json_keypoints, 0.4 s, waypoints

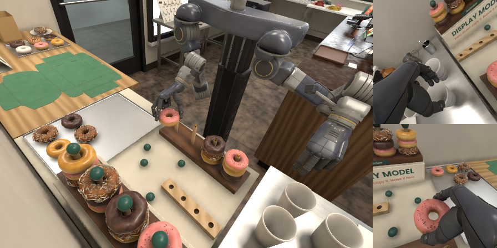R 428 15 166, 31 39 -87, 78 -62 0, 81, tips 15 0 125, 23 97 127, 7 95 125, -10 42 57, -22 42 52. L 375 485 257, 0 0 -100, -100 0 0, 39, tips 15 -20 125, 24 -74 125, 6 -74 125, -10 -40 66, -21 -39 59. Base. Camera 868 415 689, -60 -42 -68, -64 76 9
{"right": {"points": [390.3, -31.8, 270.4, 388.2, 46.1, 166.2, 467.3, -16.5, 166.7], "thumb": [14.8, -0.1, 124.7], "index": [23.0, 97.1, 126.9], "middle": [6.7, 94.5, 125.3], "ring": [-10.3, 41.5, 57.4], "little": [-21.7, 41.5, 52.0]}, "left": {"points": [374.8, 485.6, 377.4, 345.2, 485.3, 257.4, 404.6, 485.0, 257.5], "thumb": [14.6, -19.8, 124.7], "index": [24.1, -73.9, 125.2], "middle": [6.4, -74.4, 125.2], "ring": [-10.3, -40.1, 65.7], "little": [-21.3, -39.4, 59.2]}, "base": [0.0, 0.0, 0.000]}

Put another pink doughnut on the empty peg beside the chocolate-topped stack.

{"right": {"points": [328.6, 61.2, 285.1, 331.9, 134.5, 181.0, 399.1, 81.7, 181.1], "thumb": [15.8, 6.2, 124.8], "index": [23.0, 96.9, 127.0], "middle": [5.7, 89.0, 125.3], "ring": [-10.5, 41.7, 57.2], "little": [-21.4, 41.6, 51.9]}, "left": {"points": [374.9, 485.2, 377.8, 345.3, 485.0, 257.7, 404.8, 484.7, 257.8], "thumb": [14.7, -19.9, 124.7], "index": [24.1, -74.0, 125.2], "middle": [6.3, -74.4, 125.1], "little": [-21.7, -39.4, 58.5]}, "base": [-0.1, 0.0, 0.000]}
